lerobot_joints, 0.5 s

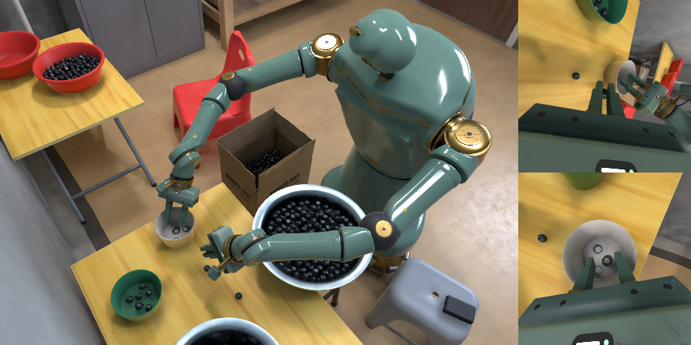R joints 102 32 -84 63 -120 57 -16, 814 -207 565, 45 24 -86, 55 -84 5, 36. L joints 102 8 -73 47 -102 58 -167, 807 -29 627, 29 -65 -71, -7 -75 66, 9. Torso joints 15. Camera 1017 454 1580, -40 -50 -77, -79 61 2
{"right_j1.pos": 102.2, "right_j2.pos": 31.8, "right_j3.pos": -84.5, "right_j4.pos": 63.3, "right_j5.pos": -119.8, "right_j6.pos": 57.3, "right_j7.pos": -16.3, "right_grip.pos": 33, "left_j1.pos": 101.9, "left_j2.pos": 7.6, "left_j3.pos": -72.6, "left_j4.pos": 46.6, "left_j5.pos": -102.1, "left_j6.pos": 58.1, "left_j7.pos": -166.8, "left_grip.pos": 8, "t1.pos": 15.1}

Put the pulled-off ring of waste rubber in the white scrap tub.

{"right_j1.pos": 103.6, "right_j2.pos": 32.7, "right_j3.pos": -84.5, "right_j4.pos": 66.0, "right_j5.pos": -120.4, "right_j6.pos": 58.9, "right_j7.pos": -14.9, "right_grip.pos": 33, "left_j1.pos": 101.8, "left_j2.pos": 7.8, "left_j3.pos": -72.6, "left_j4.pos": 46.9, "left_j5.pos": -102.2, "left_j6.pos": 58.1, "left_j7.pos": -166.6, "left_grip.pos": 0, "t1.pos": 15.1}
